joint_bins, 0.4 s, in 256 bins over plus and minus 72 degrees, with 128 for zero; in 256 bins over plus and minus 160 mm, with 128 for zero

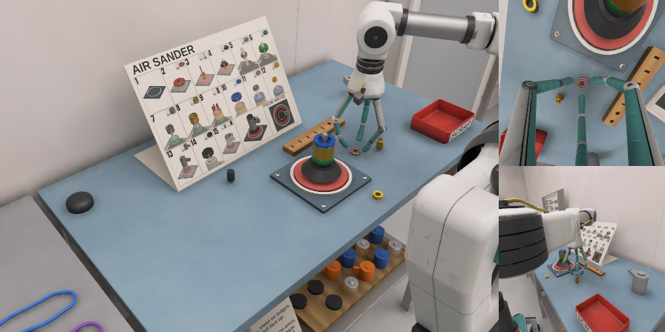R joints 94 72 -86 110 -90 93 -137, 458 -318 32, 0 0 -100, 100 -8 0, 39, tips 0 -26 199, 22 13 199, -23 13 200. Torso joints 281. Base. Camera -90 494 705, 60 -51 -62, -65 -76 -1

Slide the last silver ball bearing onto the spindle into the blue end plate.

125 128 127 128 126 125 128 58 128 128 128 128 128 128 128 128 128 128 128 128 128
